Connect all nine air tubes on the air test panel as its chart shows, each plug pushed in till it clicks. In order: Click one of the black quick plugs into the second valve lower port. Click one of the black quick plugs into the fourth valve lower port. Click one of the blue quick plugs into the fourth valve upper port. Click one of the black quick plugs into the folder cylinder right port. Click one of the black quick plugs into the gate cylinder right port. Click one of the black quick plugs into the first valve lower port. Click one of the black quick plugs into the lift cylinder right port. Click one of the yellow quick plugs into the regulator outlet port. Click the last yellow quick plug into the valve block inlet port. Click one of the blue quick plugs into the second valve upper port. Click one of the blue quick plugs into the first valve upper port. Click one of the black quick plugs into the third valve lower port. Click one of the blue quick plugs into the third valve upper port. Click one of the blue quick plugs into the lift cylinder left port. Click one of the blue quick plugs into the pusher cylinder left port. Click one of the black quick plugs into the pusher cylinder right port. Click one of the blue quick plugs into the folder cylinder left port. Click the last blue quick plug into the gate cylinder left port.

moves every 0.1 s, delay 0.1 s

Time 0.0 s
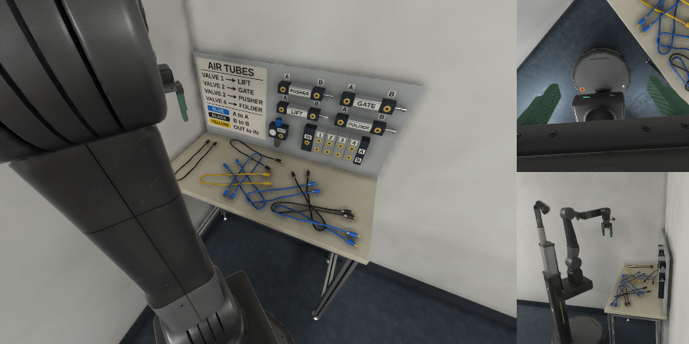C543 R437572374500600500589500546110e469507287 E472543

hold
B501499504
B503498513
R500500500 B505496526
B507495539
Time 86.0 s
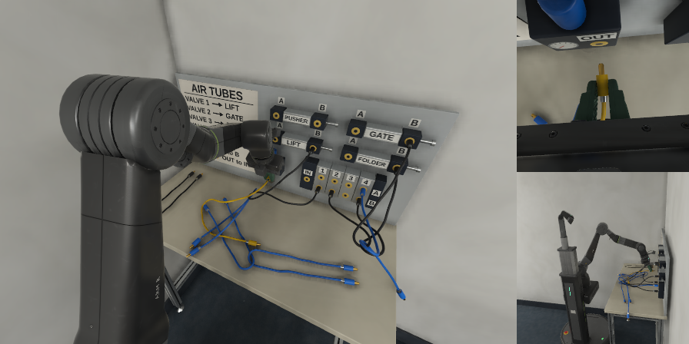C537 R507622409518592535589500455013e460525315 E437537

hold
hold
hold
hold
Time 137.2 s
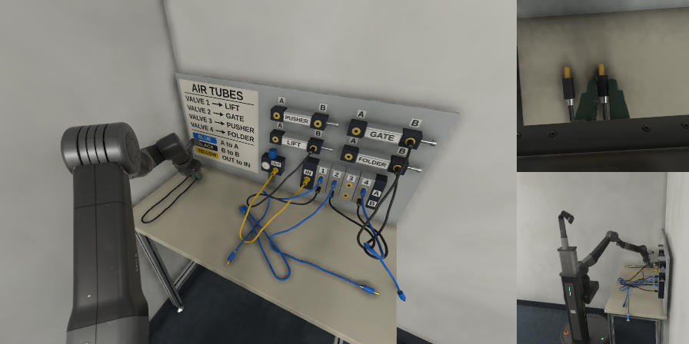C537 R431651446518591538591500458013e425553343 E437537

R503460483
R504455473
R505452467
R505453466
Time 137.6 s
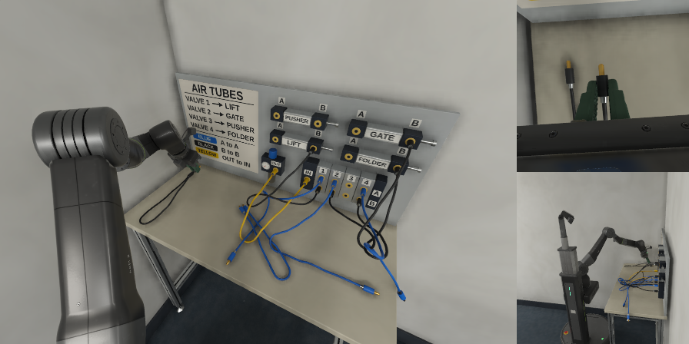C537 R433634438518591539591500458013e427542335 E437537

R505454466
R505454466
R506454465
R507454464
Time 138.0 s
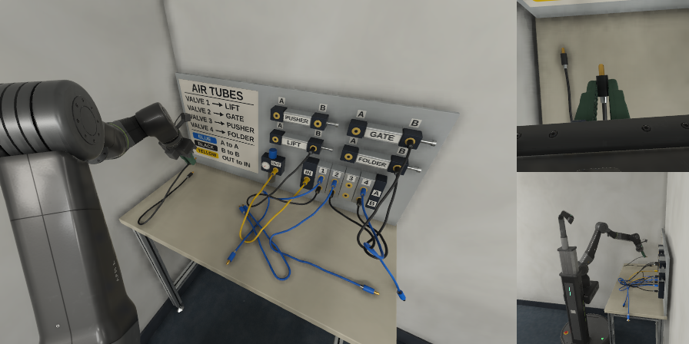C537 R435614424518591539591500458013e430528318 E437537

R511457462500501500500
R515461460
R519467457
R523472456
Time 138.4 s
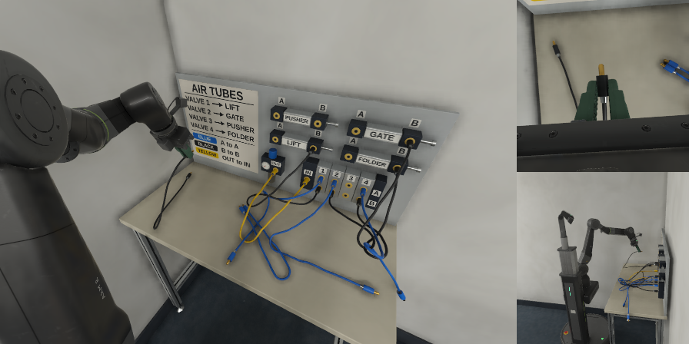C537 R440596408518590539591500457013e435517300 E437537

R527479455
R531484454
R532487454
R533489454499501499500
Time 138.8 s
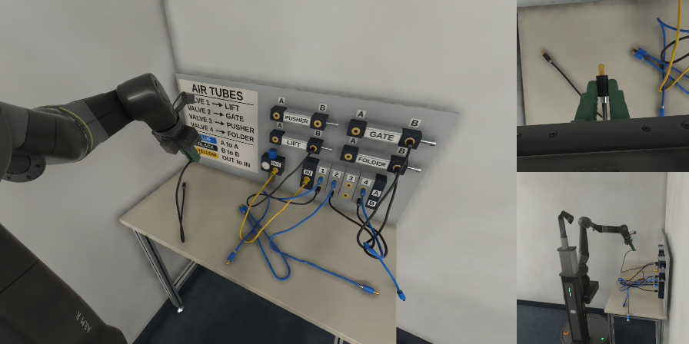C537 R452588389518590539591501458013e441511280 E437537

R533490454
R533490454
R534490455
R536492457
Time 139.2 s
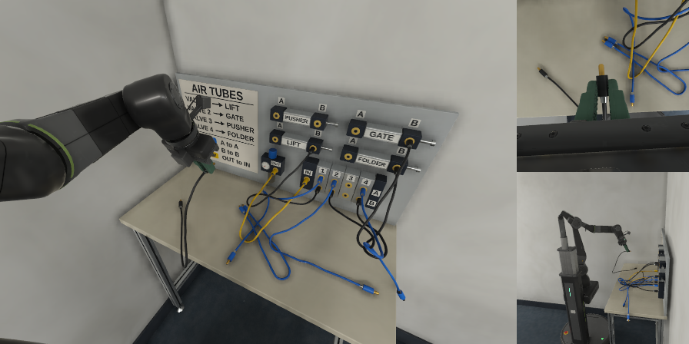C537 R466584369518591538590500457013e445508260 E437537

R539496460499501500500
R543500464
R546505469
R549509474
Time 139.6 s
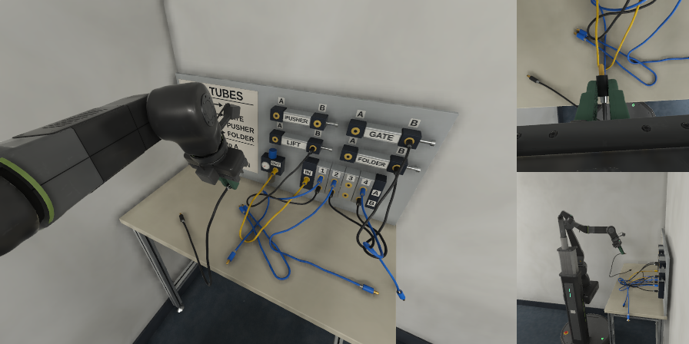C537 R484583353518591538590500457013e444509246 E437537

R551513480
R552517485
R553519488500501499500
R553520489
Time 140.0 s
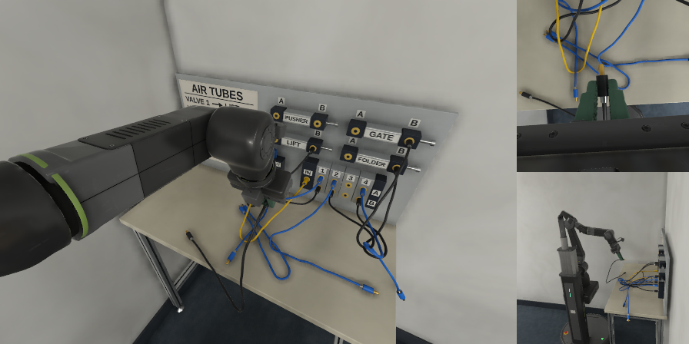C537 R505589344518591538590500456013e441509250 E437537

R553520490
R553520492499501499500
R552522498
R550525507500501500500
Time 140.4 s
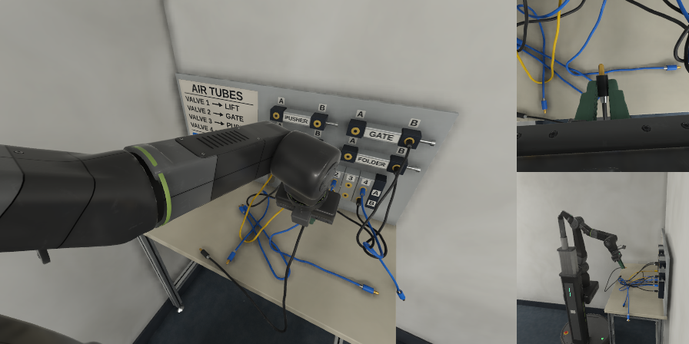C537 R528598340518591537590500456013e448509263 E437537

R546527517500501500500
R541528526500501499500
R534528534500501499500
R528528540
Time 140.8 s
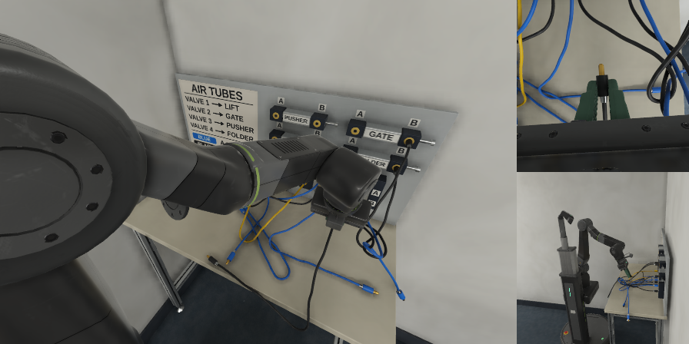C537 R547610348518591537589500455013e465512279 E437537

R525527543
R524525544500501499500
R522523543
R519520540
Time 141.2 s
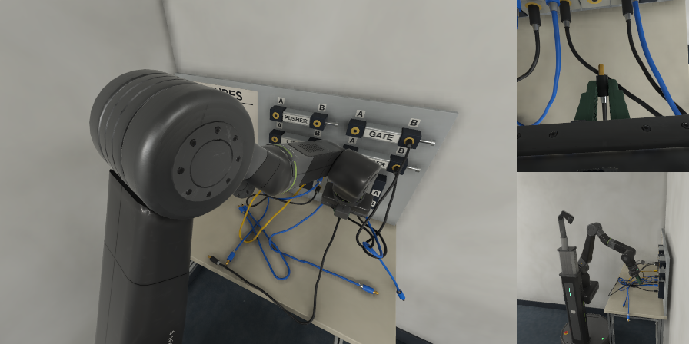C537 R558621366519591536589500454013e479521295 E437537

R515515532
R510510524
R505505513
R501502504501500500500
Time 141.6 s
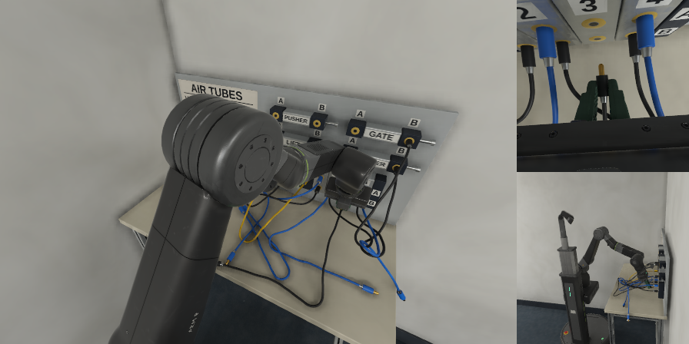C537 R564627379519591536589500454013e487529307 E437537

hold
hold
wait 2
R498499500
R497499501
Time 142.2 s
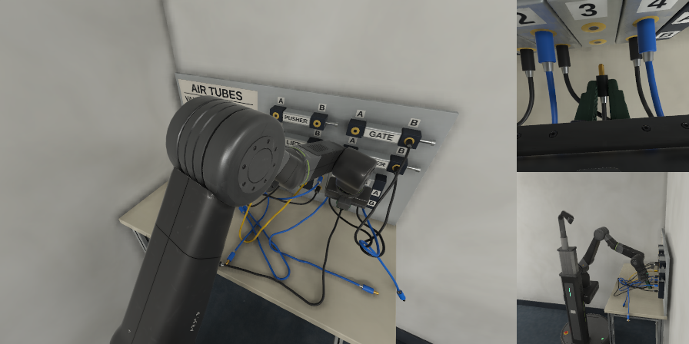C537 R564627379519591537589500454013e488530308 E437537

hold
hold
hold
hold
R503499506500499500500
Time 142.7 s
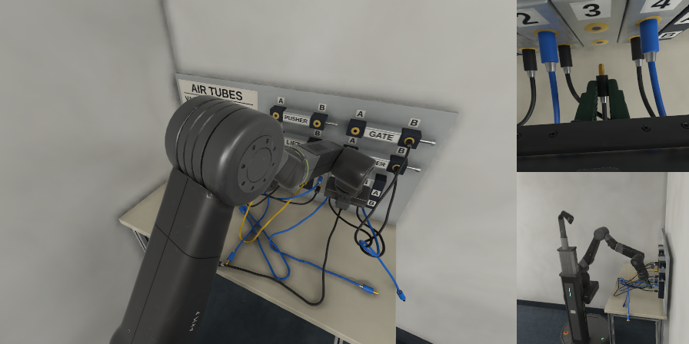C537 R564627379519591537589500454013e487530308 E437537

R507499512499499500500
R507501513
R504500511
R503499509
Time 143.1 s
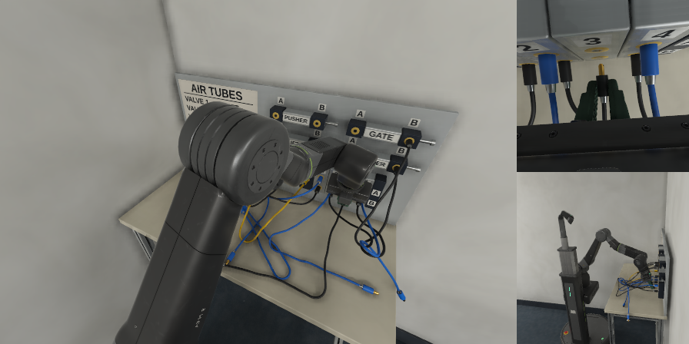C537 R566628384518592536589500454013e489533310 E437537

R504499510
R505499511
R506499513
R505499510
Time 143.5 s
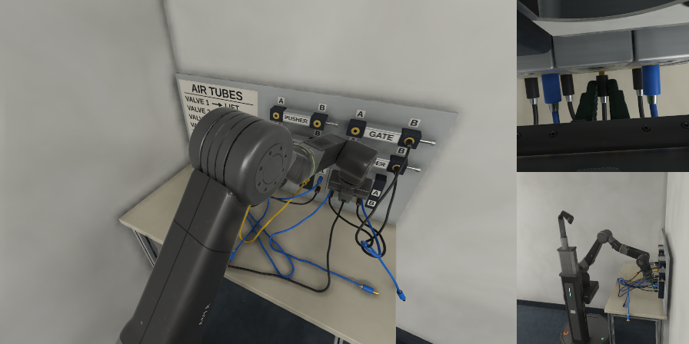C537 R568627388518592535589500455013e491536314 E437537

hold
hold
R500499502
R498499498
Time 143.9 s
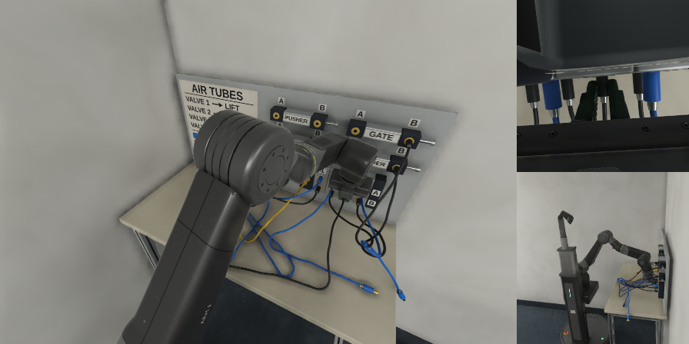C537 R569628389517592535589500455013e492537315 E437537

R498499497
hold
hold
R498499498500500500517
hold
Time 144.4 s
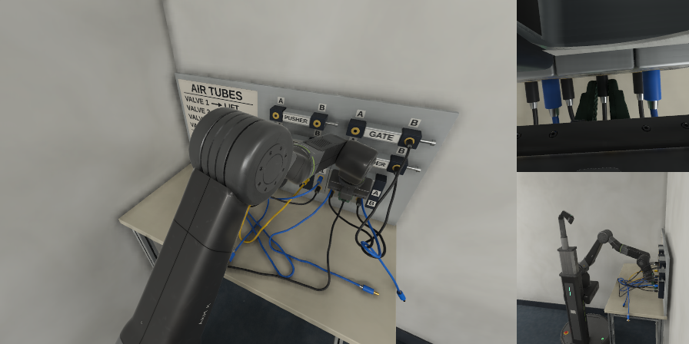C537 R568628388519591536589500454013e491536313 E437537

hold
hold
hold
hold
R498498498
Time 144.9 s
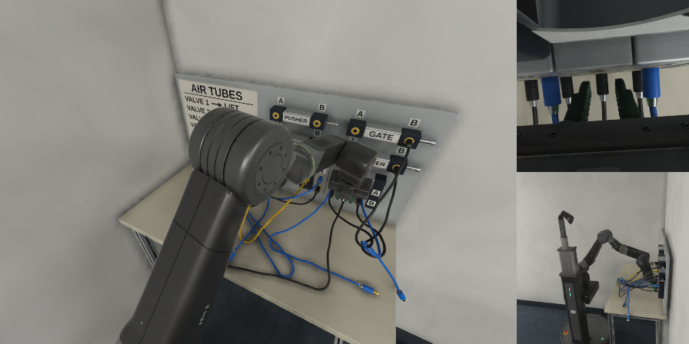C537 R568627388519591536589500454030e491535313 E437537

R494489490
R489479480
R480467472500499500500
R472460470500498500500
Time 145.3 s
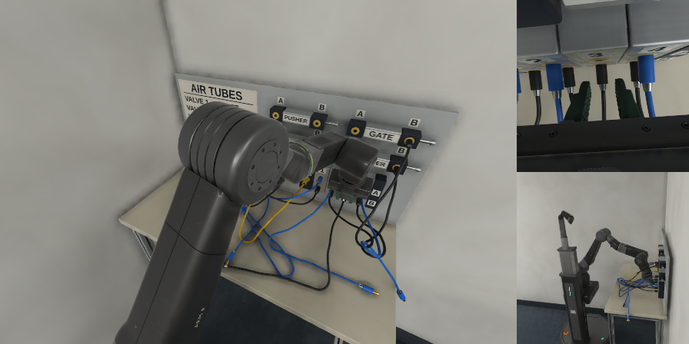C537 R566623384519591536589500454030e488532309 E437537

R463456482500496500500
R456458498500494500500
R451461510500492500500
R449463515500492500500
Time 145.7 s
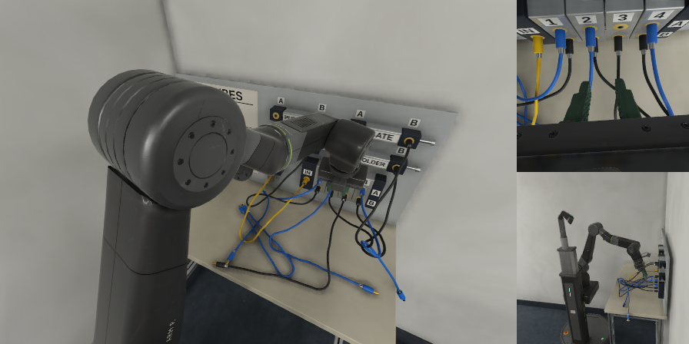C537 R552606377517591538591500459030e476520297 E437537

R447467517500491500500
R444473518500489500500
R441484519500486500500
R440496520500485501500
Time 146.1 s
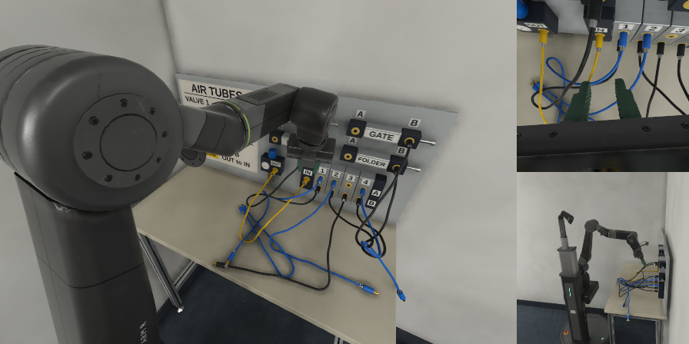C537 R530592384512591540596499472030e464515292 E437537

R441510519500484501500
R442521518500482500500
R445531517501482500500
R449536516501482501500
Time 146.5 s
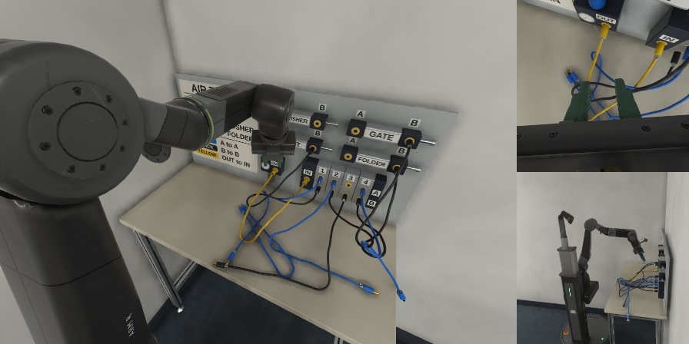C537 R505595392502591541600499496030e457514292 E437537

R453540514500482501500
R457543512500482500500
R470547507501481500500
R484548502501480501500
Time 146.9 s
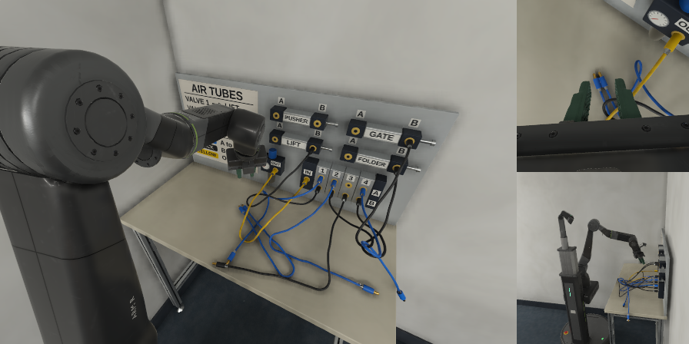C537 R484612399491591540597499523030e455517299 E437537

R497540497500484501500
R503529495500489500500
R504515496501494500500
hold
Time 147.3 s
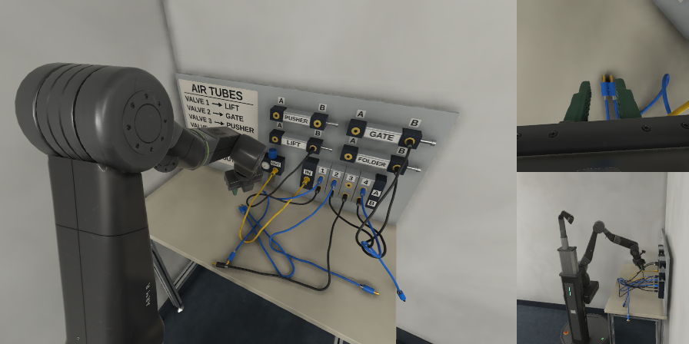C537 R481630398481591537589500545030e458521308 E437537

hold
R499499499
R499500500500500500494
R496505502
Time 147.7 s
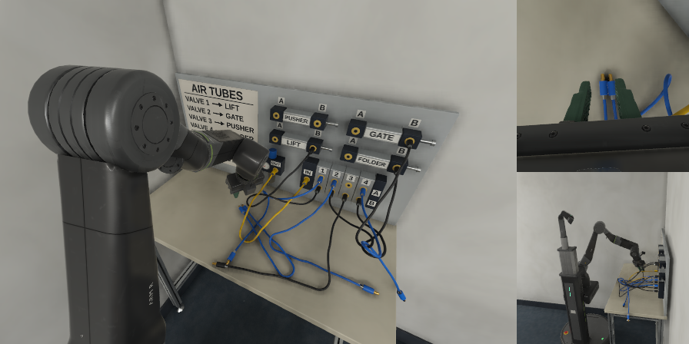C537 R481631398480591538588500547030e459522309 E437537

R492510504499499500500
R488516506499498499500
R487520507499498499500
R490523505499498500500
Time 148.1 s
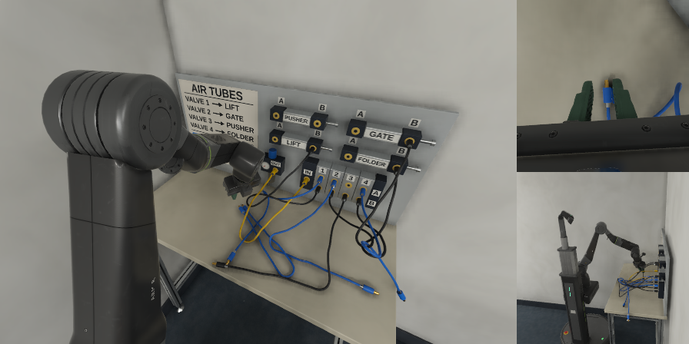C537 R478636401480591536587500549024e458524312 E437537

R493522504
R496519501
R498514500
R500507499
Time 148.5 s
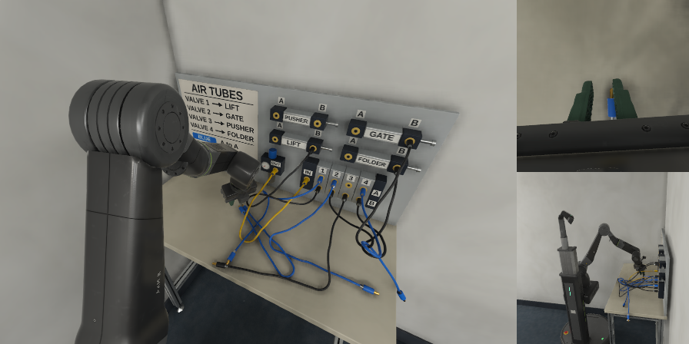C537 R475646402479591535587500550024e458528319 E437537

hold
hold
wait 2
R500503500
R501508500
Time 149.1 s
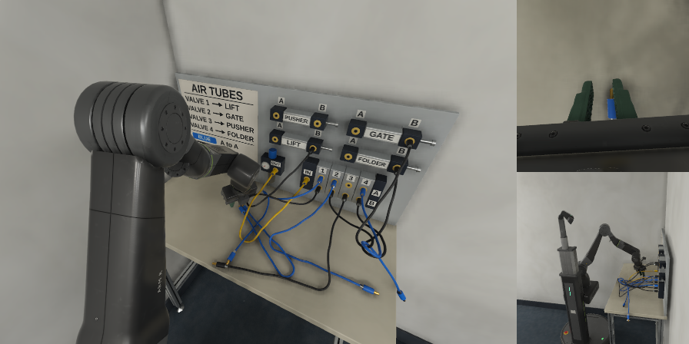C537 R475647402479591535587500550024e459528320 E437537

R501510500
R499508499
R496505497
R493501495
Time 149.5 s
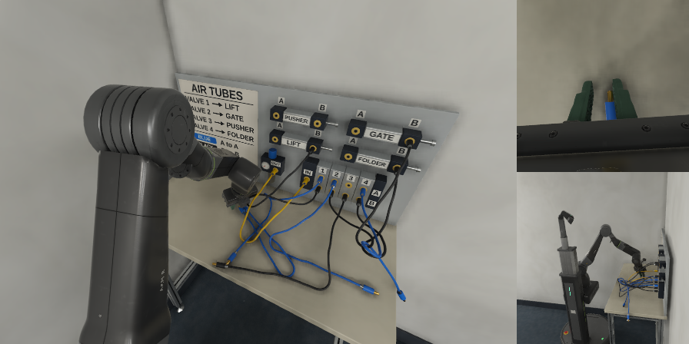C537 R476650402479591535587500550024e459530322 E437537

R489499493
R488499492
R494499495
R502500497
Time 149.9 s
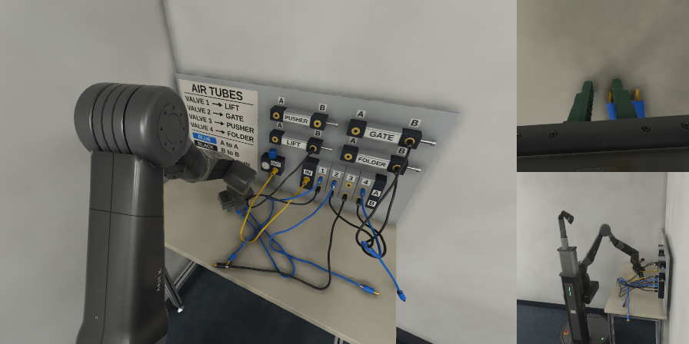C537 R472651400479591535587500550024e457529321 E437537

R509500496
R512499493
R511499491
R508500490
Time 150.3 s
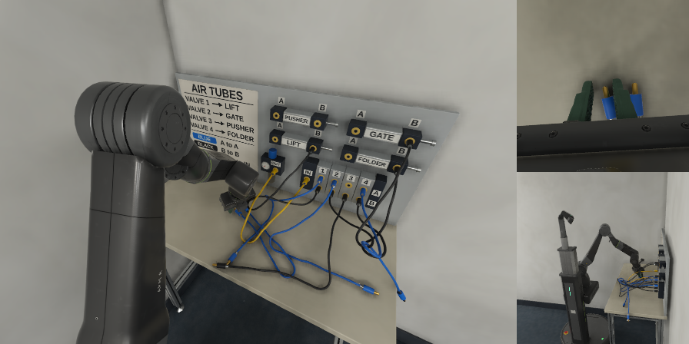C537 R475651398479591535587500550024e459529320 E437537

R505500491
R504499492
hold
hold
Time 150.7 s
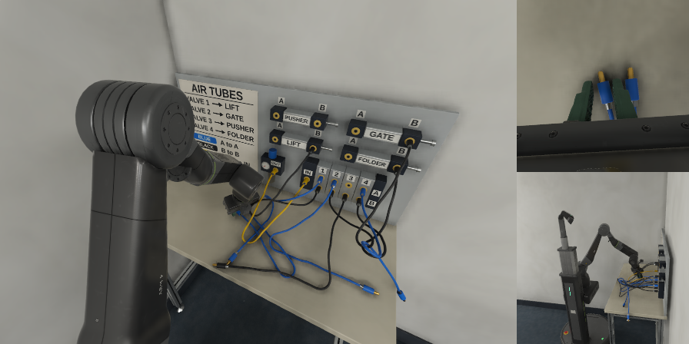C537 R478651395479591535587500550024e460528318 E437537

hold
R499499499500500500476
hold
hold
hold
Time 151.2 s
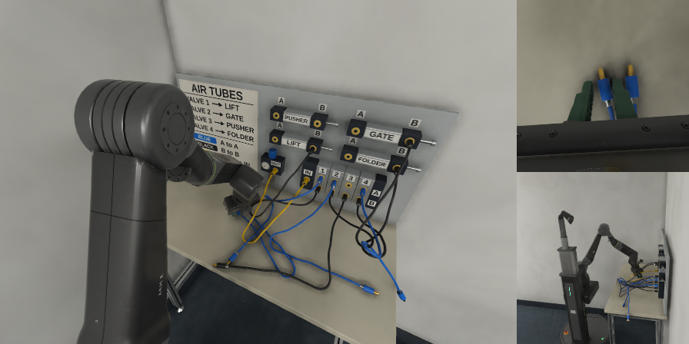C537 R478651394479591535587500550024e460528318 E437537

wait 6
R500500499
hold
hold
R497488497
R492476493
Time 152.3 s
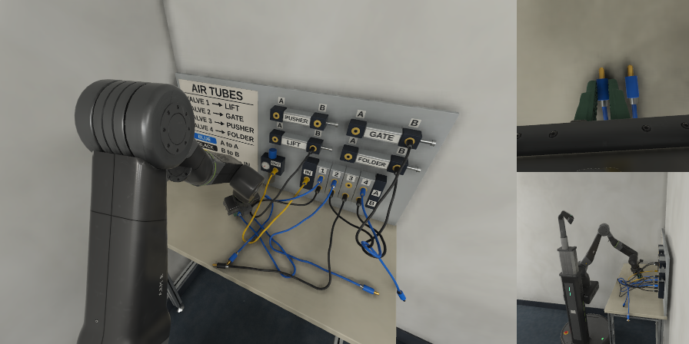C537 R478651394479591535587500550014e461528318 E437537

R480471484
R470474474500501499500
R470476463500502500500
R479476456500502500500
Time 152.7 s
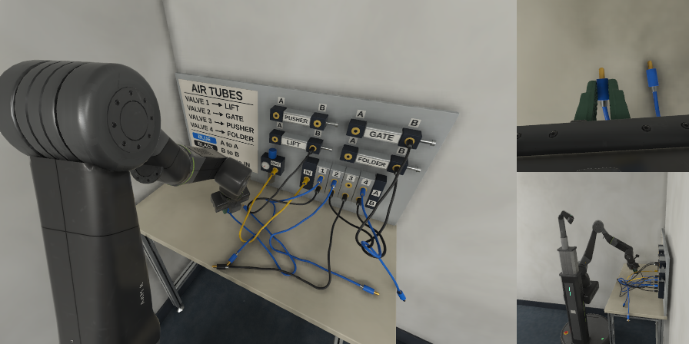C537 R468639386481591536587499549014e455520307 E437537

R490476452500503500500
R499476451500503500500
R509474454500504501500
R517471458500505501500
